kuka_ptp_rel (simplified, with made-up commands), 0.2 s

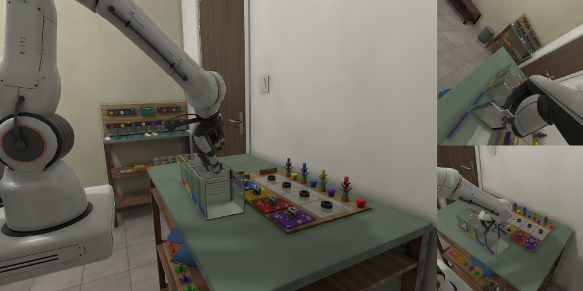R joints 6 2 132 45 57 -158, 498 104 133, 32 3 -95, 4 100 5, 15, tips 21 49 177, 34 85 179, 9 85 178, -14 56 89, -30 55 81. Torso joints 515. Base. Camera 229 -618 353, 37 91 -19, 92 -38 -4

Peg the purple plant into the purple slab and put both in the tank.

GRIP(14.8)
SET_ring({ring_x 0.2, ring_y -0.3, ring_z 2.5})
SET_little({little_x 0.0, little_y -0.2, little_z 1.1})
